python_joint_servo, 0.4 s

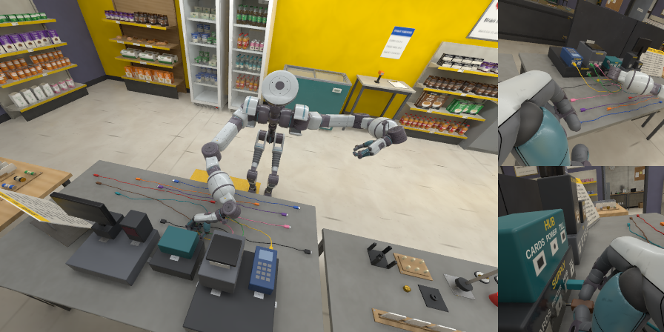R joints 109 22 -81 61 13 -98 145, 1039 -292 25, 62 -28 -73, -16 -96 23, 0, tips 26 43 134, 27 71 136, 9 56 77. L joints 123 111 -69 107 148 -78 3, 441 521 346, -20 -73 -65, -97 26 1, 10, tips 24 -36 133, 26 -80 135, 9 -55 93. Torso joints 292. Base. Camera 1491 18 1013, -74 -9 -67, -20 98 9
right.servo_j([1.906, 0.390, -1.411, 1.059, 0.226, -1.710, 2.535])
right.gripper.move(0.000)
right.move_thumb(0.026, 0.043, 0.134)
right.move_index(0.027, 0.071, 0.136)
right.move_middle(0.009, 0.056, 0.077)
left.servo_j([2.150, 1.930, -1.205, 1.863, 2.577, -1.363, 0.049])
left.gripper.move(0.010)
left.move_thumb(0.024, -0.036, 0.133)
left.move_index(0.026, -0.080, 0.135)
left.move_middle(0.009, -0.055, 0.093)
torso.move(0.292)
base.move(0.000, 0.000, 0.000)

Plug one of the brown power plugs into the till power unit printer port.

right.servo_j([1.912, 0.355, -1.408, 0.985, 0.215, -1.678, 2.529])
right.move_thumb(0.027, 0.055, 0.128)
right.move_index(0.029, 0.060, 0.129)
right.move_middle(0.009, 0.056, 0.078)
left.move_middle(0.009, -0.055, 0.092)
